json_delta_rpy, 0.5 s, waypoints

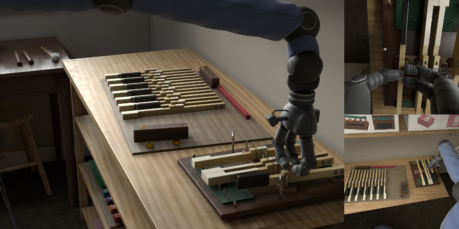R 858 -804 67, -3 1 -100, 3 100 0, 6, tips 0 -16 159, 15 13 160, -15 13 160. Base. Camera 173 -1884 714, 30 88 -37, 94 -33 -1

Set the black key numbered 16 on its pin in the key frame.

{"arm": {"position": {"x": -0.3, "y": -0.2, "z": 9.7}, "rotation": {"roll": -0.2, "pitch": -0.4, "yaw": 0.5}, "grip": 0.00, "thumb": {"thumb_x": 0.0, "thumb_y": 7.1, "thumb_z": -4.8}, "index": {"index_x": 0.0, "index_y": -6.0, "index_z": -3.0}, "middle": {"middle_x": 0.0, "middle_y": -6.0, "middle_z": -3.0}}}
